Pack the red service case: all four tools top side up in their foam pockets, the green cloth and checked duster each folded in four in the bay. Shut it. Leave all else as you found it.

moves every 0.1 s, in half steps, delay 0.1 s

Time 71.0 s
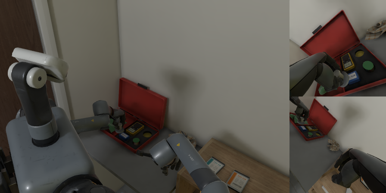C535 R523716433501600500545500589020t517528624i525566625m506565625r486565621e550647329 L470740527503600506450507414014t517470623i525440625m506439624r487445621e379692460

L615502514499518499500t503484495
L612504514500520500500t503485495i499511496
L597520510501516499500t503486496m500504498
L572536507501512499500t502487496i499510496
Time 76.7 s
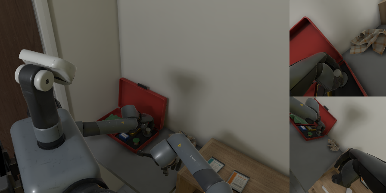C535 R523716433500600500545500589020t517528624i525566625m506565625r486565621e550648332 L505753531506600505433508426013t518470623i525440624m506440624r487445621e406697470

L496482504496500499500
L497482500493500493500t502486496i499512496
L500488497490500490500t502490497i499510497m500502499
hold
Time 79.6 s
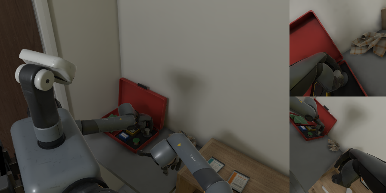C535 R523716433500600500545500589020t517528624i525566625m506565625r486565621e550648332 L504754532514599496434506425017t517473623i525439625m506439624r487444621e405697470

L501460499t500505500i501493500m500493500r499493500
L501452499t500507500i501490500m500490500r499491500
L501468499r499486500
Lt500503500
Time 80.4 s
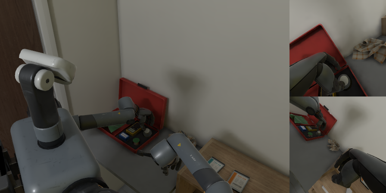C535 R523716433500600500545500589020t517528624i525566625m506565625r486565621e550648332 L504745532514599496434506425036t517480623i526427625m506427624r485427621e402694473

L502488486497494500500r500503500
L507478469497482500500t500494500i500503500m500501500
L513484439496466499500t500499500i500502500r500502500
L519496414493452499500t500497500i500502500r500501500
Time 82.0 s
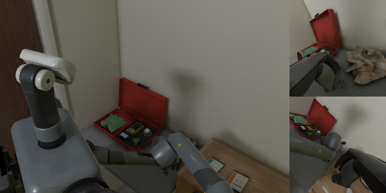C535 R524716433500600500545500589020t517528624i525566625m506565625r486565621e550648332 L528757499530594516539503408029t517476624i526430625m506430625r485430621e435708448

hold
hold
hold
hold
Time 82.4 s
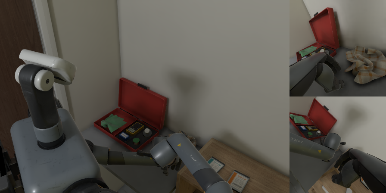C535 R524716433500600500545500589020t517528624i525566625m506565625r486565621e550648332 L528757499531594516538503408029t517476624i526430625m506430625r485430621e435708449

L493480499504506504500t500503500i500498500m500498500r500498500
L484454499509512508500t500507500i501493500m500493500r499493500
L475432504515522514500t500507500
L467428513519530518500
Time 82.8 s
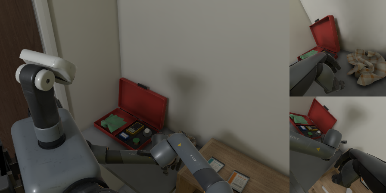C535 R524716433500600500545500589020t517528624i525566625m506565625r486565621e550648332 L526750499528594518532509406038t517480624i526426625m506426625r485425621e433708449

L461452527523538522500e438488546
L460482540528542526500e433480555
L461498548527544527500
L462502550527544527500
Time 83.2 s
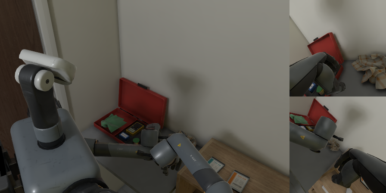C535 R523716433500600500545500589020t517528624i525566625m506565625r486565621e550648332 L517741506518594529500530405044t517483624i526423625m506423625r485423621e420706458

L462504550528544526500
L462504547528544526500
L464504545526542524500
L468504541523538522500e446448543
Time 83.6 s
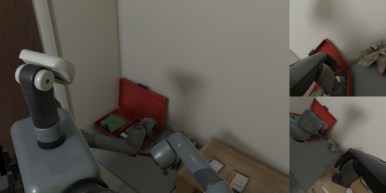C535 R523716433500600500545500589020t517528624i525566625m506565625r486565621e550648332 L508741517512589544463545419044t517483624i526423625m506423625r485423621e405698468

L473504532518530516500
L482502522512520511500
L492502509506510505500
L499502501
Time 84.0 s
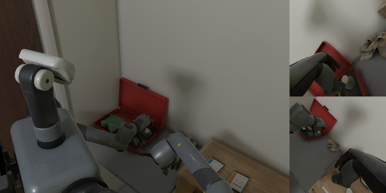C535 R523716433500600500545500589020t517528624i525566625m506565625r486565621e550648332 L503741524511585552442548434044t517483624i526423625m506423625r485423621e397690475

hold
hold
hold
L503516508503500500500
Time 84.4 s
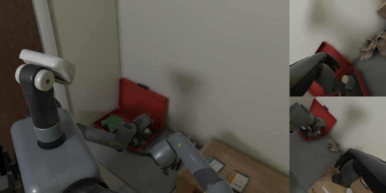C535 R524716433500600500545500589020t517528624i525566625m506565625r486565621e550648332 L503741524511585552442548434044t517483624i526423625m506423625r485423621e396689475

L505532515
L505542518501500501500
L505542518
L505536515
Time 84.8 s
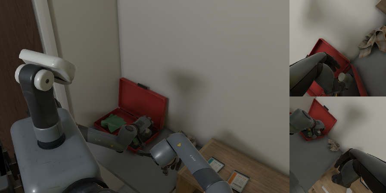C535 R523716433500600500545500589020t517528624i525566625m506565625r486565621e550648332 L503748527511584553442549435044t517483624i526423625m506423625r485423621e399691475

L505528513
L503516508
hold
hold
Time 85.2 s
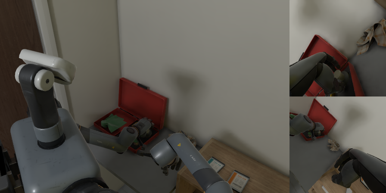C535 R523716433500600500545500589020t517528624i525566625m506565625r486565621e550648332 L504753529511584553442549435043t517483623i526423625m506423625r485423621e401693474

Lt500496500i500503500m500503500r500503500
Lt500491500i499509500m500509500r501508500
Lt500487500i499512500m500513500r501512500
Lt500489500i499513500m500513500r501512500
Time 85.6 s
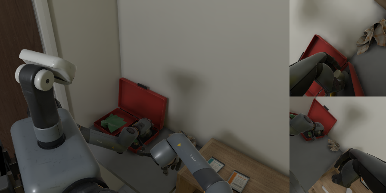C535 R523716433500600500545500589020t517528624i525566625m506565625r486565621e550648332 L504753529511584553442549435032t517477624i526429625m506429625r485428621e401693474

Lt500491500i499506500m500506500r500505500
Lt500498500i500505500m500504500r500505500
Lt501496498i500505498m500502499r501507500
Lt502488496i499509497m500504498
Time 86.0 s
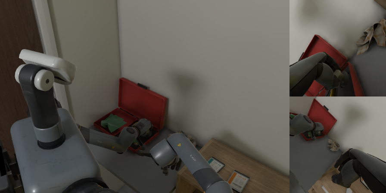C535 R523716433500600500545500589020t517528624i525566625m506565625r486565621e550648332 L504753529511584553442549435017t516471624i525437625m506438625r486437621e401693474

Lt502483494i499510496m500505497
Lt502482494i499510497
Li499511496
Lt503482494i499512496m500505498r500501500
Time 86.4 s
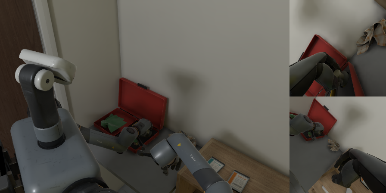C535 R523716433500600500545500589020t517528624i525566625m506565625r486565621e550648332 L504753529511584553442549435014t516469623i525438625m506439624r487443621e401693474

Lm500506498
L500500500r500501500
L500492500492500500500
L501482501482500502500e492480517
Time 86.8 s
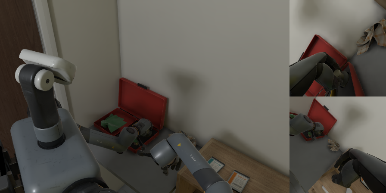C535 R523716433500600500545500589020t517528624i525566625m506565625r486565621e550648332 L504752529511585552442548434013t516469623i525438624m506439624r487444621e401692474

L502480504477500504500t503485496i499511497m500504499e494474524
L503486506473500505500t502488497i499509498
L503492508470500505500t502489497
L503496508469500504500
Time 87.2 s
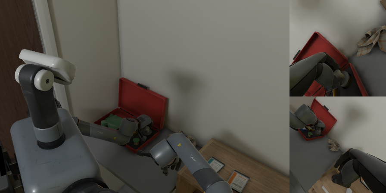C535 R523716433500600500545500589020t517528624i525566625m506565625r486565621e550648332 L504749530509593536441534427014t516469623i525438625m506439625r487444621e400688478

L503500508469500504500t502487496i499509497m500503499
L503502508469500504500
L503500508472500504500
L503500506477500504500
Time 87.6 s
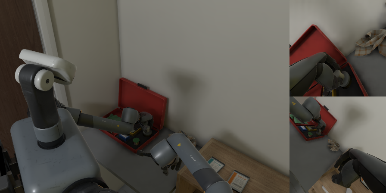C535 R523716433500600500545500589020t517528624i525566625m506565625r486565621e550648332 L504749531506599513440514421014t516469623i525438625m506439625r487444621e401683483

hold
L500502500
hold
hold
hold
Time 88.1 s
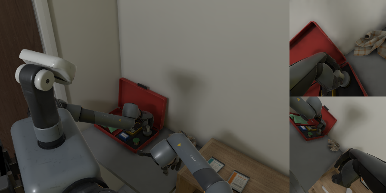C535 R523716433500600500545500589020t517528624i525566625m506565625r486565621e550648332 L504749532505600506440508421014t516469623i525438625m506439625r487444621e403680485

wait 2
L500506500503500503500
L500510500506500505500
L503510500
L503510500
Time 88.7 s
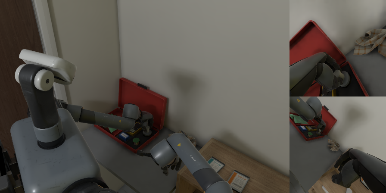C535 R523716433500600500545500589020t517528624i525566625m506565625r486565621e550648332 L504750532503600508440508421014t516469623i525438625m506439625r487444621e403681485

L501512499
L501516499
L500518500
L500518500
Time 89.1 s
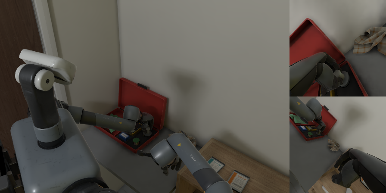C535 R523716433500600500545500589020t517528624i525566625m506565625r486565621e550648332 L504752532502600509440508421014t516469623i525438625m506439625r487444621e404682484

hold
L501506499
hold
hold
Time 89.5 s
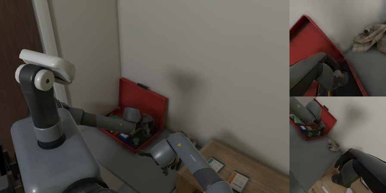C535 R523716433500600500545500589020t517528624i525566625m506565625r486565621e550648332 L504754532502600509440508421014t516469623i525438625m506439625r487444621e405683484

Lt502491498i499507498m500502499
Lt501497499i500502499m500501499
Lt500501500i500499500m500499500r500499500
Lt500501500i500499500r500498500
Lt500501500i500498500m500498500r500497500
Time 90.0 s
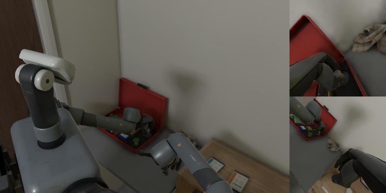C535 R523716433500600500545500589020t517528624i525566625m506565625r486565621e550648332 L504754532502600509440508421016t517471623i525437625m506439624r487444621e405683484

Lt500502500i500498500m500497500r500497500
Lt500506500i501493500m500492500r499493500
L499502499t500511500i501489500m500488500r499485500
Li501490500m500489500r499487500
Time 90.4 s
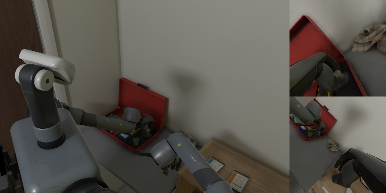C535 R523716433500600500545500589020t517528624i525566625m506565625r486565621e550648332 L504754532502600509440508421023t516474623i525434625m506435625r486440621e405683484

L501502499r499489500
hold
hold
hold
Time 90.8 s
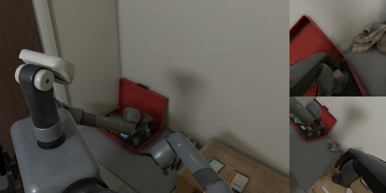C535 R523716433500600500545500589020t517528624i525566625m506565625r486565621e550648332 L504754532502600509440508421042t516482623i526424625m506424625r485425621e405683484

hold
hold
L500500497
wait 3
L500500500
L500496500
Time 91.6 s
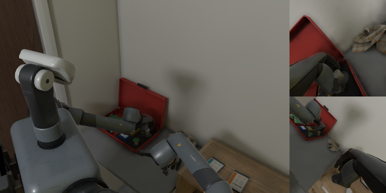C535 R523716433500600500545500589020t517528624i525566625m506565625r486565621e550648332 L504754532502600509440508421042t516483623i526424625m506424625r485424621e404683484

L501484499
L501472499e492478512
L501460499
L501454499
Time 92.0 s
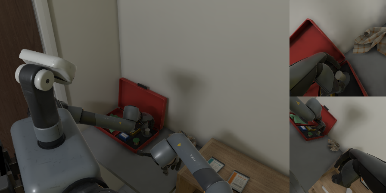C535 R523716433500600500545500589020t517528624i525566625m506565625r486565621e550648332 L504751532502600509440508421042t516483623i526424625m506424625r485424621e403681485

L500470497
L501490499
hold
hold
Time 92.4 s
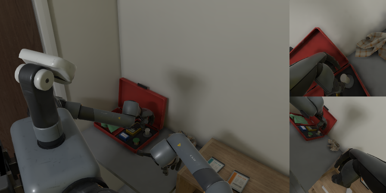C535 R523716433500600500545500589020t517528624i525566625m506565625r486565621e550648332 L504744531502600509440508421042t516483623i526424625m506424625r485424621e402678486

hold
hold
L505500480496490496500t500494501i499506500m500505500r500505500
L510498457491478492500
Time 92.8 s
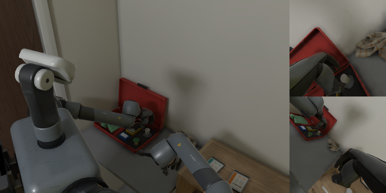C535 R523716433500600500545500589020t517528624i525566625m506565625r486565621e550647332 L504744531502600508440508420042t516483623i526424625m506424625r485424621e402678486

L516496433488466489500t500495500m500505500r500505500
L522494417485458486500t501494499i500504499e512542473
L528498411485452484500t500499500i500501500e523550467
L532504418489448482500
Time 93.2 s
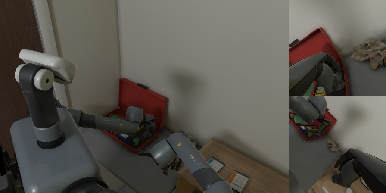C535 R523716433500600500545500589020t517528624i525566625m506565625r486565621e550648332 L508742516511599500465504406028t517475623i526431625m506430625r485430621e403685482

L538514432495448482500i500499500
L543522447499446483500
L548526457501446484500
L550530464504448484500e582534453
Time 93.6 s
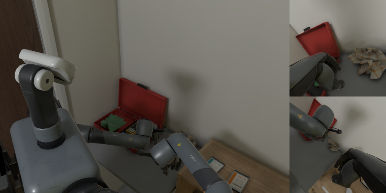C535 R523716433500600500545500589020t517528624i525566625m506565625r486565621e550648332 L517745502524597504506503400030t516477624i526430625m506430625r485430621e414698471

L549538474505452486500e580522457
L545544481502460489500e572514460
L531546493501478493500e550506475
L516542504501492499500
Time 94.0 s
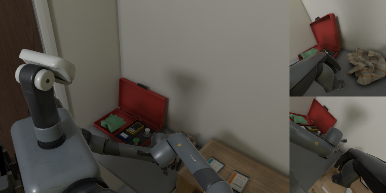C535 R524716433500600500545500589020t517528624i525566625m506565625r486565621e550648332 L527753497530594515538503407030t516477624i526430625m506430625r485430621e431703461

L506526508
hold
hold
hold
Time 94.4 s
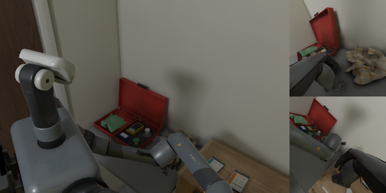C535 R523716433500600500545500589020t517528624i525566625m506565625r486565621e550648332 L528757499530594516539503408030t516477624i526430625m506430625r485430621e435703460

hold
L510504510
L521506522
L528506526
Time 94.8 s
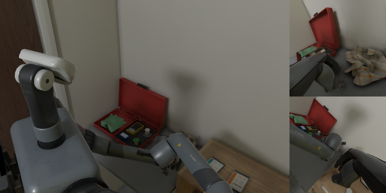C535 R523716433500600500545500589020t517528624i525566625m506565625r486565621e550648332 L530757500530594516539504408030t516477624i526430625m506430625r485430621e435703460

L526508524500502500500
L525506523
L521504522
L512502514
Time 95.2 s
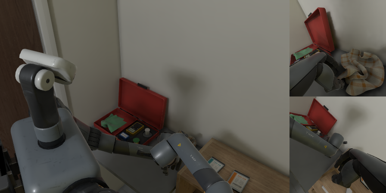C535 R524716433500600500545500589020t517528624i525566625m506565625r486565621e550648332 L535758506530594516538504408030t516477624i526430625m506430625r485430621e441701461

hold
hold
hold
Lt500493500i500505500m500505500r500505500
hold
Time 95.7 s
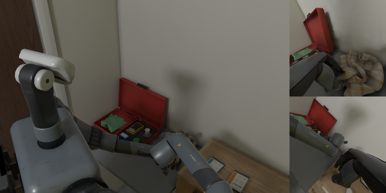C535 R523716433500600500545500589020t517528624i525566625m506565625r486565621e550648332 L536758507530594516538504408030t516476624i526430625m506430625r485430621e443700461

Lt500494500i500505500m500505500r500505500
Lt500494500i500505500m500505500r500505500
Lt500494500i500505500m500505500r500505500
Lt500494500i500505500m500505500r500505500
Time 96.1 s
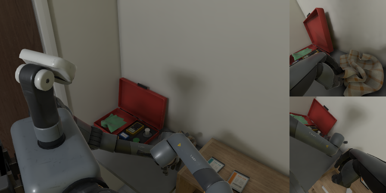C535 R523716433500600500545500589020t517528624i525566625m506565625r486565621e550648332 L536758507530594516538504408014t516468624i525437625m506437625r486437621e443700461

Lt500494500i500505500m500505500r500505500
Lt500494500i500505500m500505500r500505500
Lt500494500i499505500m500505500r500505500
Lt500493500i499506500m500506500r500506500
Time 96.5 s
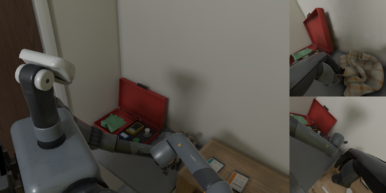C535 R523716433500600500545500589020t517528624i525566625m506565625r486565621e550648332 L536758507530594516538504408001t516461624i524443625m506443625r487443621e443700461

Lt500493499i499506500m500506500r500506500
Li499507499m500507499r501506500
Lm500503498r500505500
Lt502485496i499509497m500504498
